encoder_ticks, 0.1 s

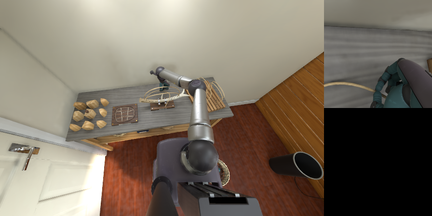R joints 7 93 69 48 91 -76 -105, 663 153 45, -45 17 -88, 71 -53 -47, 0, tips 18 36 107, 19 52 108, 7 44 68, -10 41 60, -21 40 55. Torso joints 796. Base. Head 0 60. Camera 11 154 865, 50 0 -87, 0 -100 0
2131,3110,2829,2589,3086,1184,849,0,18,36,107,19,52,108,7,44,68,-10,41,60,-21,40,55,796,0,0,2048,2049,2731

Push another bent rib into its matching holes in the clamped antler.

2150,3083,2864,2612,3076,1191,804,0,18,39,105,19,49,107,7,44,68,-11,41,61,-21,40,55,795,0,0,2048,2049,2731
